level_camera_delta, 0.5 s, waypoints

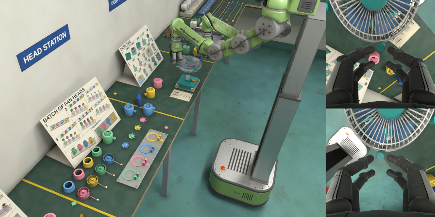R 301 993 1755, 0 100 0, -56 0 83, 25, tips 18 -21 146, 18 21 147, -18 21 147, -18 -21 147. L 104 993 1673, 0 100 0, 24 0 -97, 26, tips 18 21 147, 18 -21 146, -18 -21 147, -18 21 147. Base. Camera 1197, 2 64 77, 100 -3 0

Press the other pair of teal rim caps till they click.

R500500500500500500501t500500501i500500500m500500500r500500500 L499513500500500500501t500500499i500501501m500500500r500500500 B500500500
